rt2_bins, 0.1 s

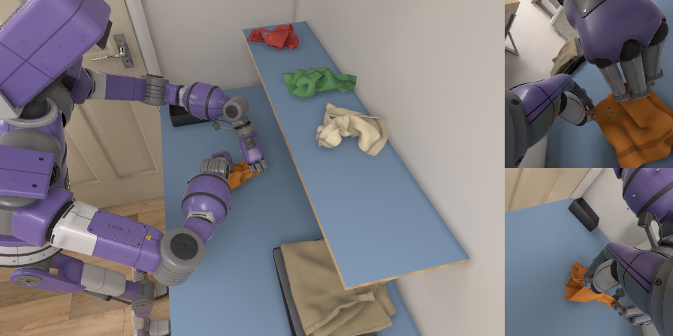R 461 92 834, 22 12 -97, 5 99 13, 0, tips 15 44 122, 19 56 125, 3 57 126, -13 60 122. L 567 95 833, 20 6 -98, -10 99 4, 0, tips 16 -41 124, 22 -55 124, 4 -56 126, -13 -60 122. Base. Camera 416 -625 1700, 13 64 -76, 97 -23 -3

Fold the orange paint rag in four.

0 129 121 122 131 128 128 255 128 128 128 128 128 128 128 128 128 128 128 128 129 121 122 131 128 128 255 128 128 128 128 128 128 128 128 128 128 128 128 128 128 128
